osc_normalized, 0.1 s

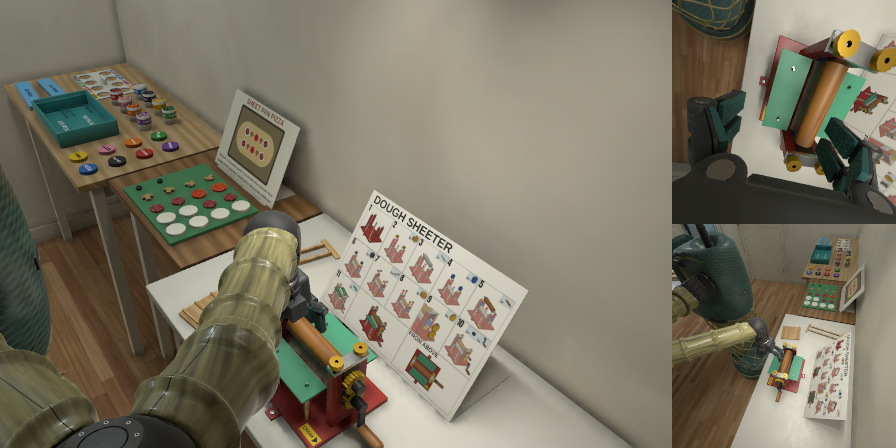R 568 -264 202, 12 3 -99, 97 23 12, 98. Base. Camera 341 -882 913, 36 73 -58, 91 -42 3

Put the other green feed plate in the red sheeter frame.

[0.049, -0.023, 0.092, -0.009, 0.056, 0.000, -0.86, 0.000, 0.000, 0.000]
